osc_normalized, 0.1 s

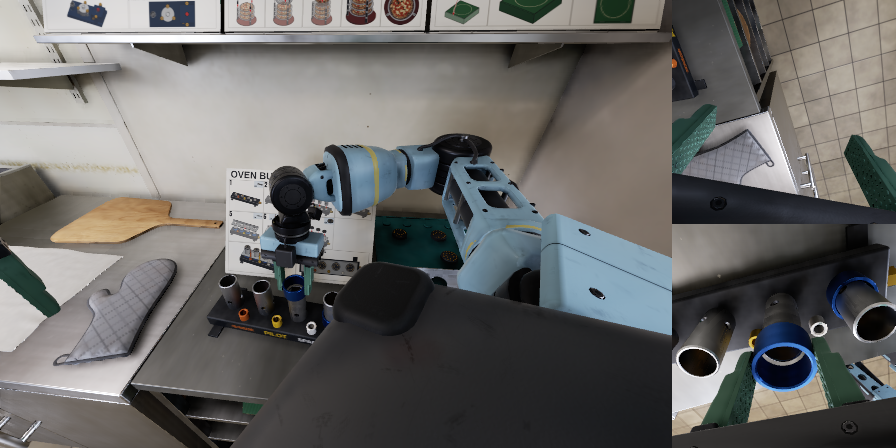R 381 -297 136, -7 16 -99, -92 -39 0, 47. L 431 31 340, 0 0 -100, 0 100 0, 110. Base. Head -55 36. Camera 119 -72 538, 46 -66 -59, -82 -57 0

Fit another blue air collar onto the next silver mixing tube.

[-0.001, 0.000, -0.013, 0.000, 0.000, 0.000, 0.32, 0.000, 0.000, 0.000, 0.000, 0.000, 0.000, -1.00, 0.000, 0.000, 0.000, 0.000, 0.000]
